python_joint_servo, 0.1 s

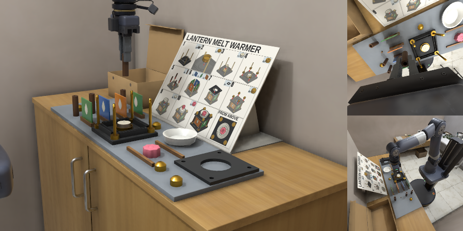R joints -7 30 68 0 81 12, 541 63 213, 0 0 -100, -9 -100 0, 18. Torso joints 530. Base. Camera -37 -1075 414, 53 80 -29, 84 -55 1
arm.servo_j([-0.127, 0.522, 1.195, 0.004, 1.422, 0.214])
arm.gripper.move(0.018)
torso.move(0.530)
base.move(0.000, 0.000, 0.000)

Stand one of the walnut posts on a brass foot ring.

arm.servo_j([-0.062, 0.511, 1.198, -0.001, 1.432, 0.150])
arm.gripper.move(0.010)
